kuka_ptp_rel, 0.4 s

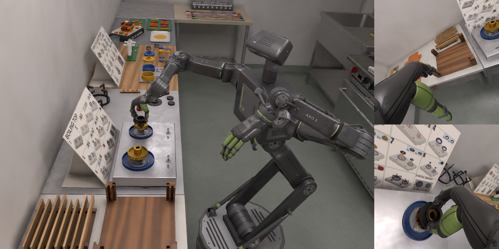R joints 97 35 -94 95 -120 101 -76, 555 -215 154, -2 -2 -100, 67 -74 0, 40, tips 14 17 124, 24 72 125, 6 73 125, -10 43 56, -22 42 51. L joints 34 110 4 120 108 -81 30, 333 375 353, 0 0 -100, -100 0 0, 96, tips 15 12 123, 21 -106 124, 4 -106 125, -13 -107 122, -28 -104 102. Torso joints 403. Base. Camera 827 1192 1060, -29 -78 -55, -95 31 5

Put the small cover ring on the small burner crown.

R: PTP_REL {A1 -1.61, A2 0.01, A3 -0.84, A4 0.15, A5 -1.27, A6 -1.30, A7 1.07}
R: GRIP(25.6)
R: SET_thumb({thumb_x -0.1, thumb_y -8.6, thumb_z 2.1})
R: SET_index({index_x 0.5, index_y 4.5, index_z 1.3})
R: SET_middle({middle_x 0.4, middle_y 4.4, middle_z 1.2})
